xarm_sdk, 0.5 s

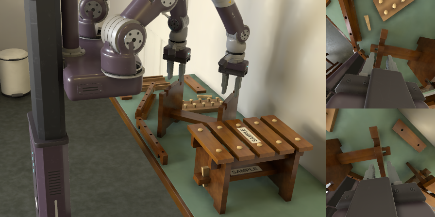R 506 -70 212, 0 1 -100, 70 -72 -1, 36. L 362 111 213, 4 6 -100, 70 -72 -1, 36. Base. Camera -295 -1413 842, 34 84 -42, 94 -35 5
right.set_servo_cartesian([506.3, -69.7, 211.9, -179.6, -0.2, 44.3])
right.set_gripper_position(329)
left.set_servo_cartesian([362.4, 111.4, 213.5, -179.2, -3.8, 44.2])
left.set_gripper_position(329)
base.move(0.0, 0.0, 0.0)

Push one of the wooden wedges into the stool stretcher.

right.set_servo_cartesian([476.9, -70.8, 221.9, -179.9, -0.5, 44.3])
left.set_servo_cartesian([363.0, 110.8, 236.2, -179.2, -3.8, 44.2])
